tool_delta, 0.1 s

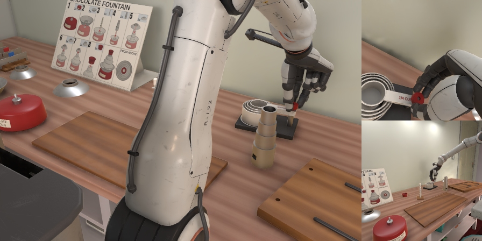R 322 458 898, 0 100 0, 68 0 73, 21, tips 21 45 177, 34 87 178, 9 87 178, -15 61 80, -31 60 72. Base. Camera 553, 0 50 87, 100 0 0

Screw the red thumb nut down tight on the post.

R501499500500499520486t502515496i499493498m500494498r500500500l501499501 B500500500
